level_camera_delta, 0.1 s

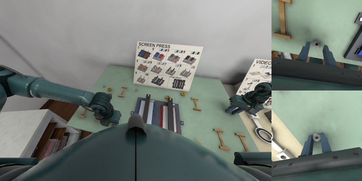R 582 510 257, 0 100 0, -89 0 45, 22. L -129 494 182, 0 100 0, 98 0 -21, 37. Base. Head 0 50. Camera 523, 0 77 64, 100 0 0

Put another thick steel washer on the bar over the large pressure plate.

R500500500500500500495 L500512500 B500500500 E499500
